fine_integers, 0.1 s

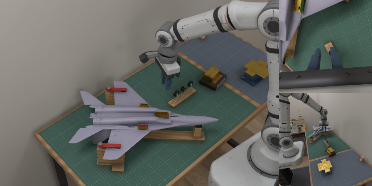R 459 163 143, -1 0 -100, 97 -23 -1, 23. Camera -315 817 1131, 57 -40 -72, -57 -82 0
45933,16347,14254,-24629,-19414,153,2261

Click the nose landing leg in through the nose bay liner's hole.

46618,11015,12134,-22567,-21791,162,2900
